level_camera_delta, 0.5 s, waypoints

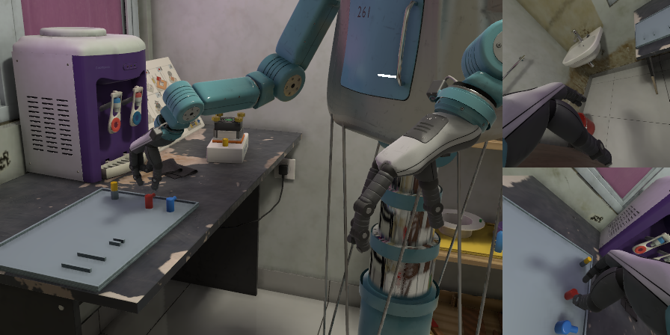R -231 385 1070, 1 100 0, -83 0 56, 17, tips 15 25 124, 15 69 125, 6 44 74. L 177 241 531, 0 100 0, 90 0 43, 96, tips 15 12 123, 21 -106 124, 4 -106 125. Base. Camera 1163, 1 31 95, 100 -2 0

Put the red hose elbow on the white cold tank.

R502533502500525501499t500500500i500500500m500500501 B500500500
